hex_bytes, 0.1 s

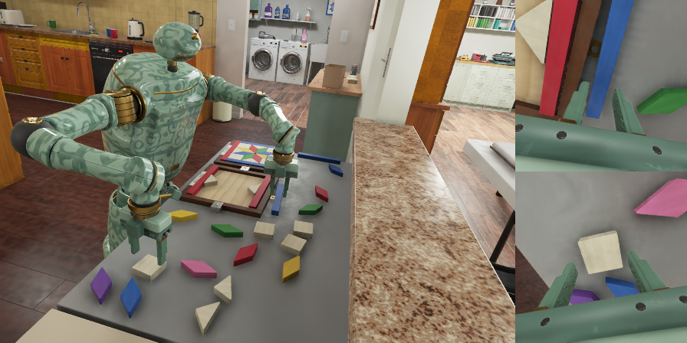R -219 540 629, -1 100 0, 91 1 -41, 69. L 116 541 983, 0 100 0, 99 0 -16, 33. Base. Camera 592, 4 43 90, 100 -8 0

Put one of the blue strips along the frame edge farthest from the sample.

8008008008008008005EF7FE80382A800800800B26800800800
